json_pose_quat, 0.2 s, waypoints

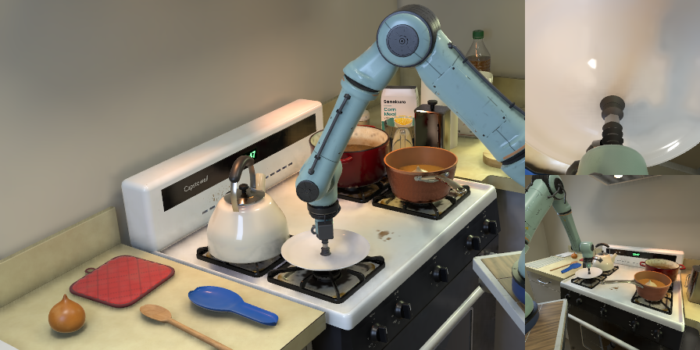R 654 -364 49, 0 0 -100, -100 9 0, 0. Camera 914 1137 862, -8 -92 -37, -99 12 -8
{"arm": {"position": [0.654, -0.364, 0.049], "rotation": [0.001, -0.674, 0.738, 0.001], "gripper": 0.000}}

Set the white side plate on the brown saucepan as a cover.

{"arm": {"position": [0.652, -0.367, 0.084]}}
